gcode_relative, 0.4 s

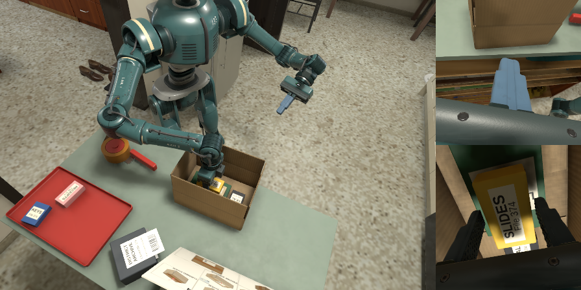R 512 -257 85, 1 1 -100, -45 89 1, 59. L 507 68 247, 10 -84 -54, -99 -12 0, 0. Base. Camera 858 -570 893, -45 43 -79, 64 77 6

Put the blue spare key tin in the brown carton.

T1 G91 G1 X-1.9 Y-0.4 Z91.9
T2 G91 G1 X0.0 Y0.0 Z0.0 A0.0 B0.0 C0.0 S0.1
